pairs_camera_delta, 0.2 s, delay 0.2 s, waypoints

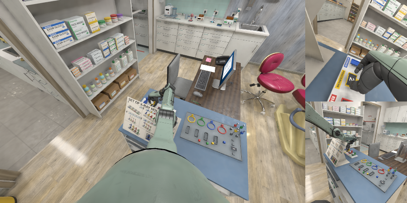R -1 21 1037, -11 73 67, -81 -46 37, 16, tips 20 31 149, 20 81 150, 8 52 89, -13 48 80. Base. Camera 871, 0 -64 -77

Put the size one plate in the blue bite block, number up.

position x=+0 y=-8 z=-9 rotation rx=+0.0 ry=+0.1 rz=-0.4 grip=+1 thumb thumb_x=+0 thumb_y=+0 thumb_z=+0 index index_x=+0 index_y=-1 index_z=+0 middle middle_x=+0 middle_y=+1 middle_z=+0 ring ring_x=+0 ring_y=+0 ring_z=+0 | base forward=+0 left=+0 turn_left=+0.1
